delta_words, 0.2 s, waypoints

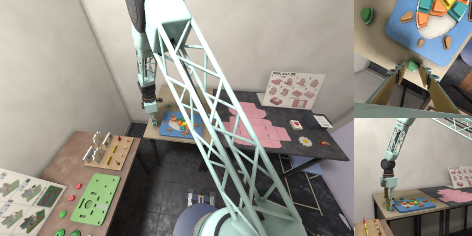R -181 788 639, 0 100 0, 25 0 -97, 50. Base. Camera 1582, 0 76 65, 100 0 0

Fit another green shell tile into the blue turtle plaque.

R right 0 close 17 B500500500
